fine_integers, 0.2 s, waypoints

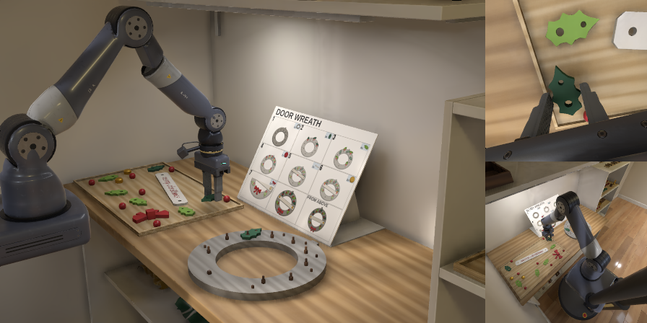R 548 -5 851, -1 0 -100, -8 100 0, 39. Base. Camera -245 -1414 1460, 51 80 -30, 84 -54 -3
54809,-490,85066,1331,-31335,21,3922,0,0,0

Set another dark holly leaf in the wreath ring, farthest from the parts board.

54619,-4369,88310,2968,-31214,37,3441,5,2,-1
